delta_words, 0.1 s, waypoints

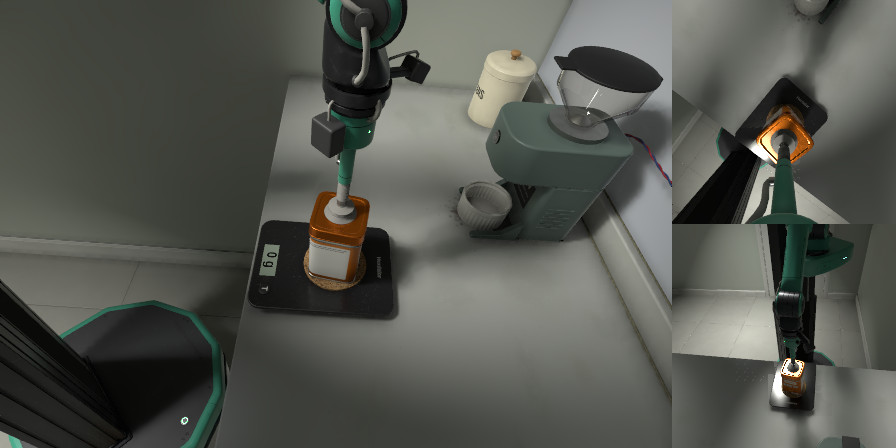R 36 408 370, 0 100 0, 68 0 -73, 0. Camera 548, 6 76 65, 100 -7 0

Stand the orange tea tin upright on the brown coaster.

R down 3 tipaway 0
